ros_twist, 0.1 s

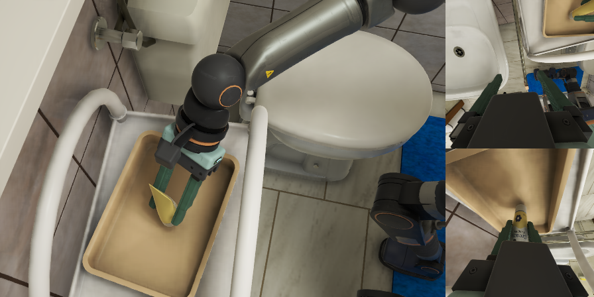R 585 139 825, 20 54 -82, -93 36 1, 33. L 439 372 1015, 0 0 -100, 0 -100 0, 80. Camera 445 314 1511, 12 -39 -91, -96 -28 0

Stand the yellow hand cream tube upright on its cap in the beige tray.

right_twist: {linear: {x: 0.001, y: 0.001, z: -0.017}, angular: {x: 0.00, y: 0.00, z: 0.00}}
right_gripper: {position: 0.029}
left_twist: {linear: {x: 0.000, y: 0.000, z: 0.000}, angular: {x: 0.00, y: 0.00, z: 0.00}}
left_gripper: {position: 0.080}
